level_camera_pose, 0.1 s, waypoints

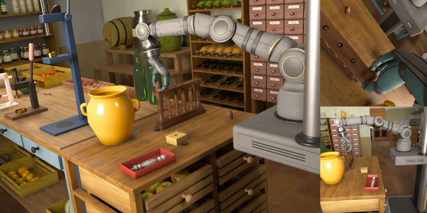R -39 331 1338, -29 92 26, 69 39 -61, 25, tips 13 21 104, 18 59 105, 3 58 105. Base. Camera 506, -3 30 95, 100 10 0
R490583584471592526569539439025t500500500i500500500m500500500 B500500500

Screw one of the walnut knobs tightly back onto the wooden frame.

R490583584471592526568539438010t500506499i500496499m500499500
